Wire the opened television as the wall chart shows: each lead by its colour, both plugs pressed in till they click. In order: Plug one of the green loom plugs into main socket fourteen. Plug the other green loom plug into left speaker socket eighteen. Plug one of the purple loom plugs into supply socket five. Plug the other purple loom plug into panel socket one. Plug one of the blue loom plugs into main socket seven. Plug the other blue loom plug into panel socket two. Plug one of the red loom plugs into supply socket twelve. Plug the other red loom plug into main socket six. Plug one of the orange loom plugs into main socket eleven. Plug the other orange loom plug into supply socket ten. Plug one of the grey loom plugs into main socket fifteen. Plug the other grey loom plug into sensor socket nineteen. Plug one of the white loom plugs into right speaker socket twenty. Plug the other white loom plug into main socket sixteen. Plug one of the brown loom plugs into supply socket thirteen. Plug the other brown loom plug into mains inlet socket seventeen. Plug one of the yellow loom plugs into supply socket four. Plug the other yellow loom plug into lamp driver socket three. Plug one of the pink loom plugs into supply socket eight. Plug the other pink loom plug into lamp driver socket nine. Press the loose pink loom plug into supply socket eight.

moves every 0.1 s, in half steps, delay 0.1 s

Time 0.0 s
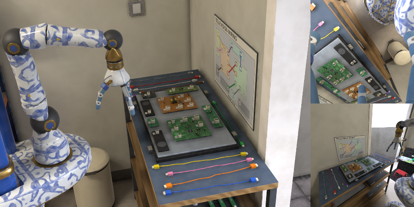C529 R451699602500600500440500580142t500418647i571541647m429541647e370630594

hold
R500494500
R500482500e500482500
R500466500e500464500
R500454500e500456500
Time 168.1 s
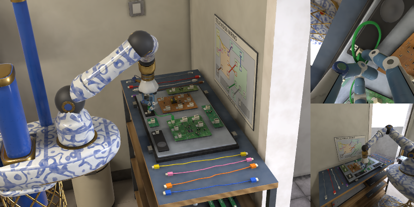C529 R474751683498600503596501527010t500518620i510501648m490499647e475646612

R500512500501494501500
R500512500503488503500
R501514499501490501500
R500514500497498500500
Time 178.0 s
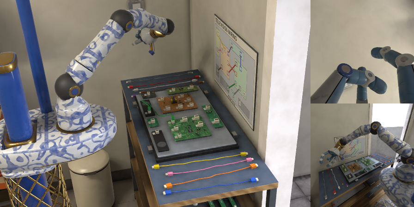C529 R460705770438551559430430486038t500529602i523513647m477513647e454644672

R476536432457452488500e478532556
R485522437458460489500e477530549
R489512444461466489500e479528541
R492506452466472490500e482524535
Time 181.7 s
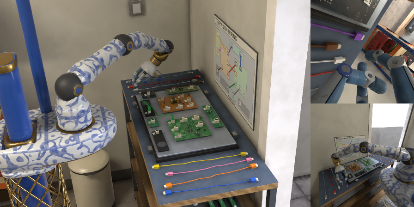C529 R456754747434574488428432486021t500529602i511507647m488507647e450678696

hold
hold
hold
R507514495502500491500t500499498
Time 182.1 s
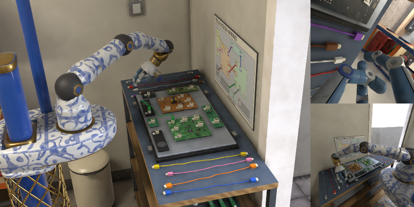C529 R456754747434574488428432486018t500528602i510506646m490506646e450678696

R512530492504500484500
R511538491502502483500t500500499
R511536494502502486500
R504526496502500491500t500500501
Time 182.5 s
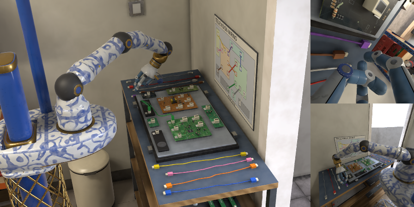C529 R458761746441580490421440486018t500528601i510506646m490506646e448674696

R494516497501500496500t500500501
R484506496
R480502495t500500501i501500501
R474500495i502500502
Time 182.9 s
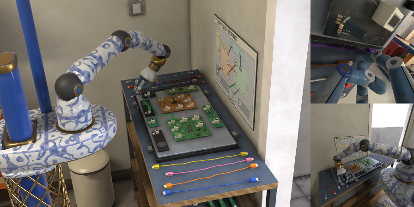C529 R457764745443582490420442485018t500528602i509506646m490506646e447673696

R476498497t500500499i502500502
R480494495t500500498i501500500
R484490496i500500499
R491476495499500504500i499500499
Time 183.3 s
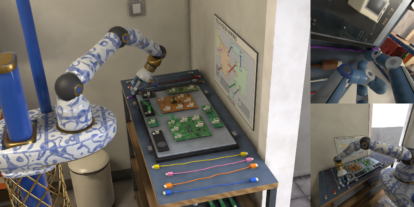C529 R452764744443582490419443485019t500528601i511506648m490506646e445668696

R497462492498500511500
R500458489498500514500t500500501
R500464489498500514500
R500478492498500511500t500500502
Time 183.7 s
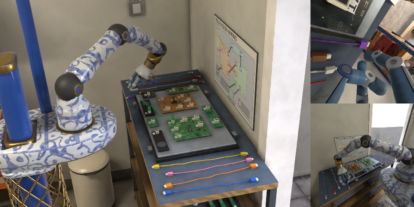C529 R451755742437577490424437486018t500528601i510506647m490506646e447665694

hold
hold
Rt500500498
Ri508505500m491505500
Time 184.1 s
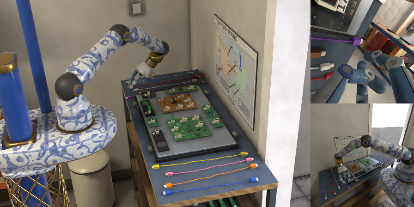C529 R451754741435575489426434487018t500528602i510506647m490506646e447666694

Ri508505499m492505499
Ri508505500m491505500
Ri508505500m492505500
Rt500500501
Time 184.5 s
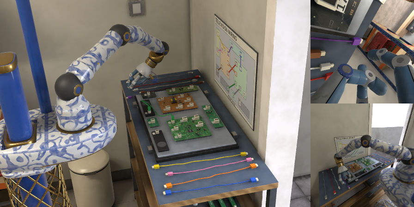C529 R451754741435575489426434487030t500528600i518510646m482510646e447666694

Rt500500502
hold
hold
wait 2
R499508499500494500500
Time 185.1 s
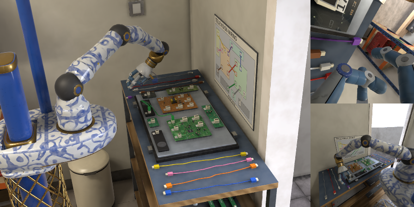C529 R451754741435575489426434487038t500528602i523513646m477513646e447666694

R499520499500490500500
R496534499500486500500
R496540496500482500500e495538517
R497538497500486500500e494536516
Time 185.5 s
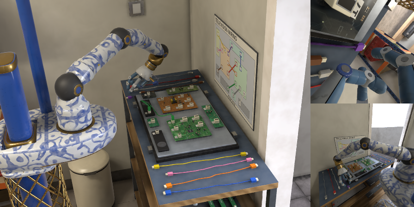C529 R450759741436575483428433480038t500528602i523513646m477513646e448670695

R499534499500492500500
R499522499
R499512499
hold
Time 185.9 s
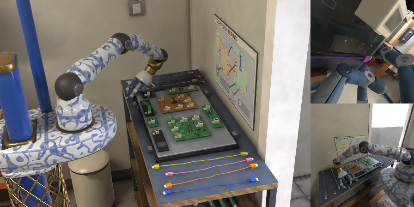C529 R450766740437575480429433476038t500528602i523513646m477513646e447677698

hold
hold
Ri492495501m508495501
hold
Ri492495501m508495501
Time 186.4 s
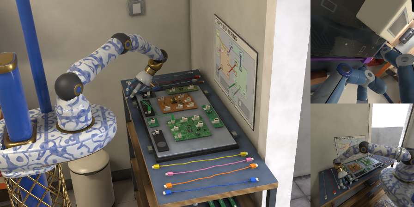C529 R450766740437575480429433476034t500528602i520512647m480512647e447677698

Ri491495500m509495500
Ri491495499m509495499
Ri492495500m508495500
Ri491494499m508495500
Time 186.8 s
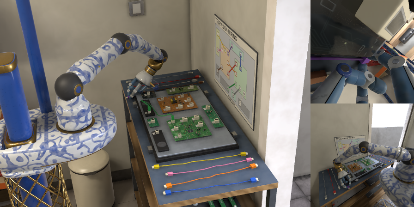C529 R450766740437575480429433476025t500528602i514508649m486508649e447677698

Ri489494497m510495498
Rm511495497
hold
hold
R499492499
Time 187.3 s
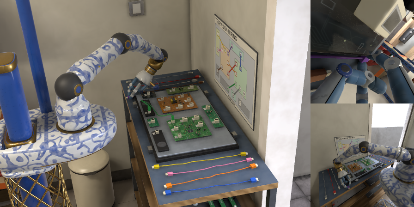C529 R450765741436574480429433476023t500528602i514507651m487507651e447677698

R499478499
R500466500i490498496
R500466500i490499497m510499497
R500480500
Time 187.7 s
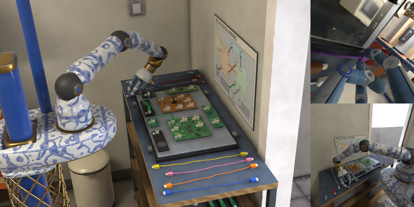C529 R450761740437575480429434476021t500528602i514504651m487504651e447673697

hold
hold
hold
R501494499
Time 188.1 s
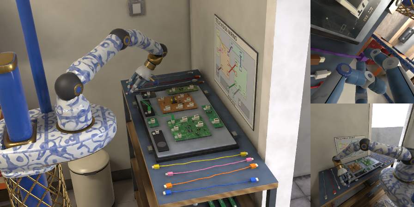C529 R450758740437575480429434476022t500528602i514505651m487504651e446671697

R503486497
R504476493500500497500
R505464491501498496500
R508450488501498496500
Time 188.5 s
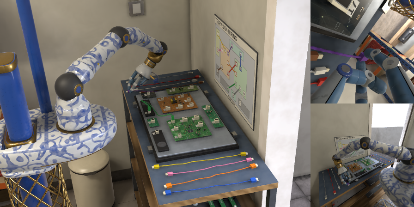C529 R450754739438576480428434476022t500528602i514505651m487504651e446669696

R511438485501500496500
R512424481503500494500e484438479
R515414478503500494500e481436477
R517400475501500493500e482434470
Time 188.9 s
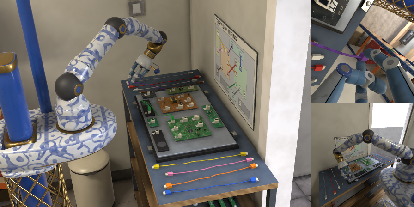C529 R453740736441579481426438475022t500528602i514505651m487504651e444657692

R520390472501500490500e481434464
R519386474501500490500e478438461
R520386475501504490500e480444463
R522392476501510490500e480450463
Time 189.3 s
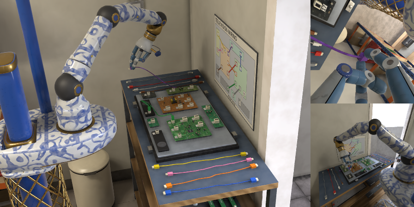C529 R457716730447583483421445474022t500528602i514505651m487504651e439642684

R519404479500514489500
R516418485500520489500
R516430488498526487500
R515444489498532487500
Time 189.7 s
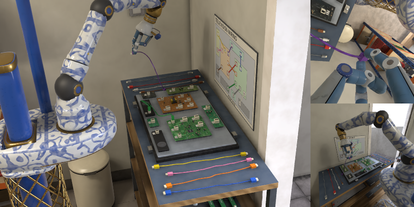C529 R463694726454589492412454488022t500528602i514505651m487504651e434630674

R513456495500536489500
R511470500498542490500
R510480504497550489500
R509490505497554489500
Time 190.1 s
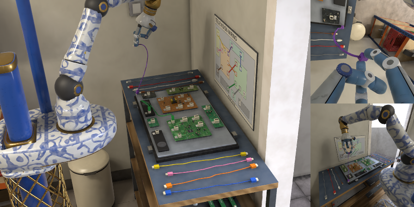C529 R465687726460592502409460513022t500528602i514505651m487504651e431625670

R506494508497558489500
R505498510495558490500e467480486
R503498508494558492500e467482489
R502498510494560492500e468484487
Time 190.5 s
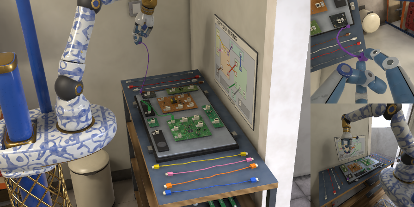C529 R467686729471595514422468553022t500528602i514505651m487504651e425621666

R502498510494560492500
R499500510493560493500
R499500510493558493500
R499498510491560495500
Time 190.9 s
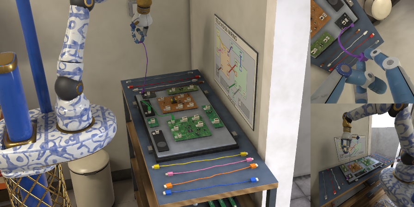C529 R467686731484597519453475585022t500528602i514505651m487504651e419618664

R496498510490560496500
R496500510489560498500
R496500510490560499500
R498500509492560500500
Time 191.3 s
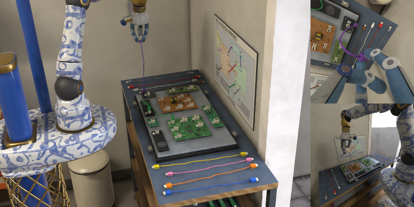C529 R467686733495598516495483598022t500528602i514505651m487504651e415617664

R498498509492560500500e485508522
R498498511490560502500
R498500511489560503500
R500500511490560505500
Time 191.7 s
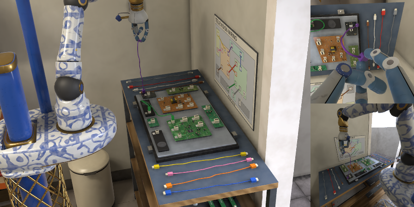C529 R466686735500599510540491591022t500528602i514505651m487504651e412619668

R499500510492560506500
R500500508493560507500
R503500508495560509500
R507500510496560507500
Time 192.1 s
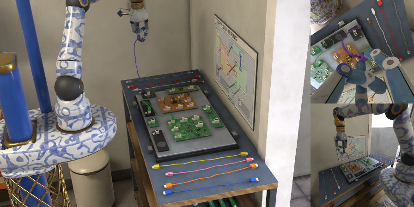C529 R466686737498600504577499564022t500528602i514505651m487504651e412622675

R506500511496560507500
R506500511496560510500e510522528
R509500508496560510500e511522526
R513502509499558510500
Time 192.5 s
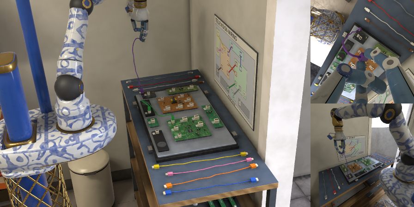C529 R468686740492600503597507522022t500528602i514505651m487504651e414627680

R517502511502560510500
R523500510502560510500
R526502513502560510500
R533504514505560510500
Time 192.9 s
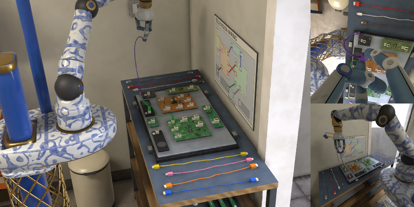C529 R473687743486599509594516471022t500528602i514505651m487504651e420632684

R536504514506558508500
R542504517506558508500
R545504519507558507500
R548506519507556507500
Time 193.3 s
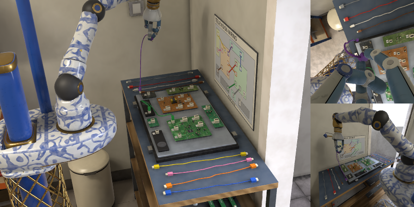C529 R482688747486597519571523433022t500528602i514505651m487504651e426636686

R549506518507554507500
R545506516509548505500e520520508
R540506515509542505500e516516506
R533504514507536504500e516512504
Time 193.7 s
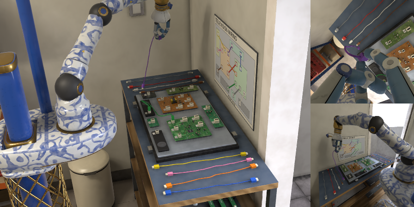C529 R491689751489596527544529415022t500528602i514505651m487505651e431640687

R532504510507530504500
R524502509507524504500
R519502506506518503500
R512502505503512503500
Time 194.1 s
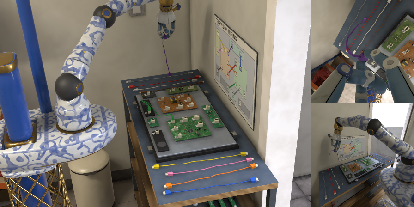C529 R497690753492594534523535409022t500528602i514505651m487504651e435642688

R507500504501508501500
R504500501
hold
hold
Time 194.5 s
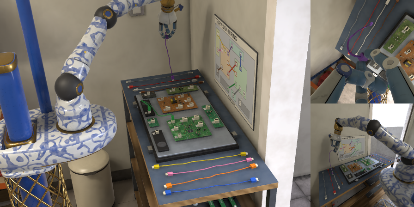C529 R499690754493593535518536408022t500528602i514505651m487504651e436643688

hold
hold
hold
R503504494
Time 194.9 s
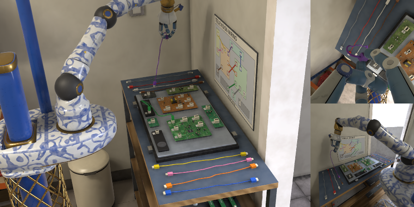C529 R499690754493593535519536408022t500528602i514505651m487505651e436643688

R504510487
R507518477503500500500
R510526463
R516534444507500501500
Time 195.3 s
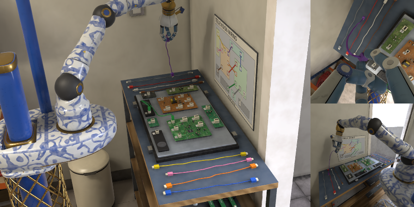C529 R500693750493593536519537409022t500528602i514505651m487504651e435641687

R522542425511502502500
R526544407516502504500e500470467
R525546398520500505500e513476463
R528552393523500505500e529482456
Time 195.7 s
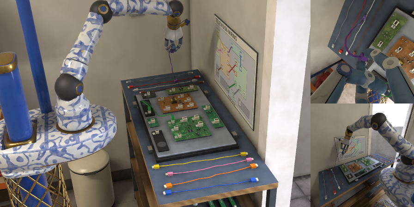C529 R505703733491589546517546413022t500528602i514505651m487504651e433635681

R529560391526500505500e543492456
R527568397527500506500e558508461
R523574404526498505500e568524464
R522580414523498505500
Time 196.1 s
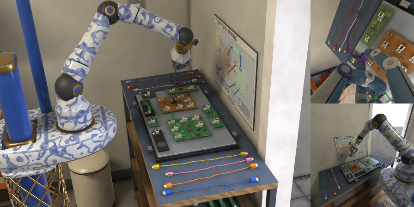C529 R511717710489577562515564424022t500528602i514505651m487504651e442633672

R518580427520500505500
R516578441514500502500
R512572454509500502500
R507558469504500501500e536540493
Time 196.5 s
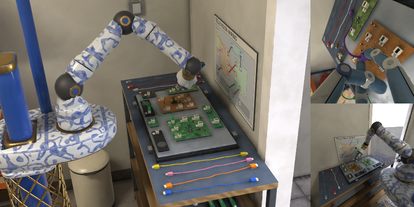C529 R515734695486568572513574434022t500528602i514505651m487504651e457642665

R503542481e523530499
R501526490e513518501
R501516493
hold
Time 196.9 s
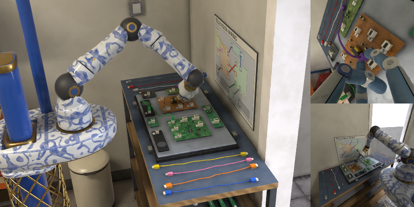C529 R516742692486567573513575435022t500528602i514505651m487504651e463649664

hold
hold
R500500500
hold
R508502500501500501500
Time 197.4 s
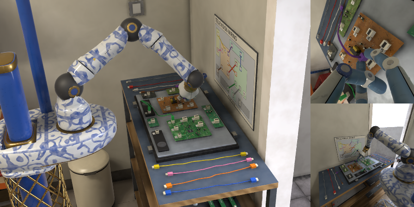C529 R516743691486567573513574434022t500528602i514505651m487504651e464650664

R520504499504498501500
R535506500504494501500
R543508501506494503500
R533512503506496503500
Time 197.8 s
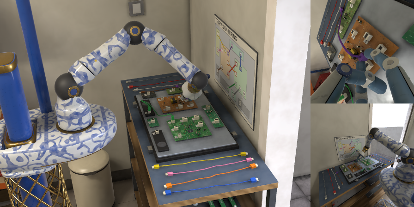C529 R522744691483565574514576437022t500528602i514505651m487504651e469657661

R520514502504496501500
R507512501
R497508503501500499500
hold
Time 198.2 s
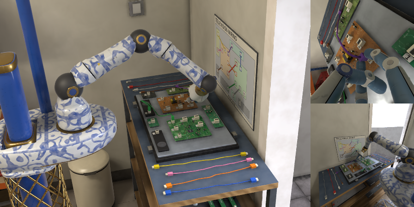C529 R525747692480563575515578439022t500528602i514505651m487504651e472661659

R499500501
hold
hold
R499502501
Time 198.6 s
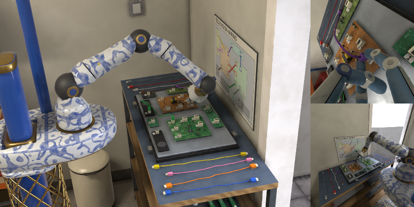C529 R525747692481563576515578439022t500528602i514505651m487504651e472661660

R499504501
R497506500
R496506502
R496504502
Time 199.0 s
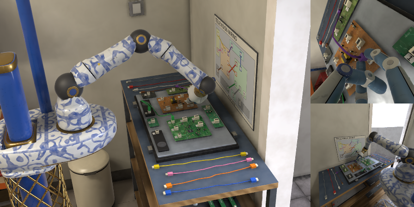C529 R524748692481563576515578439022t500528602i514505651m487504651e472661660

R497504500
R499504501
R499506501
R500506500
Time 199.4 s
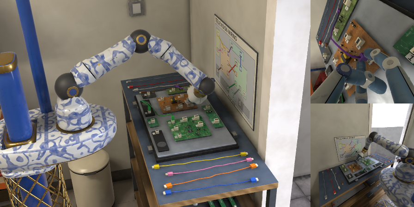C529 R524749693481563576515578439021t500528602i514504651m487504651e472661660

R500506500
hold
hold
R499502501493500499500
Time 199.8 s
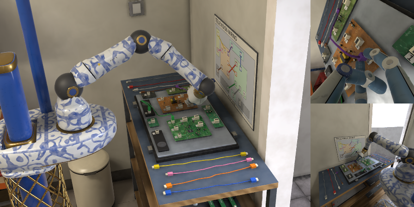C529 R524749693481563576515578439021t500528602i514503651m487503651e472662660

R499502504481500497500
R499502507473500494500e471482541
R498502509464500492500
R498502509457500491500
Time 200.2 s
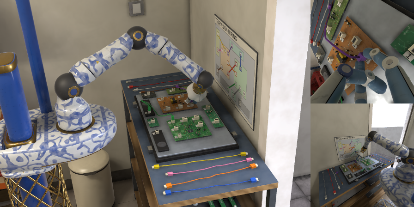C529 R524750693483574565517567428021t500528602i514502650m488502651e469659664

R498504509454502491500
R498504509453502489500
R499502510453500489500
R499502510454500491500e453514563
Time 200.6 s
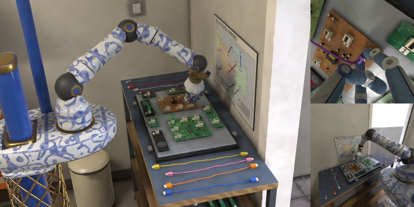C529 R524751694491594534521535409021t500528602i514503651m488503651e457656679

R499502510456502489500e455522561
R498502509458502489500e458526554
R498504509463500490500
R500504506471500493500
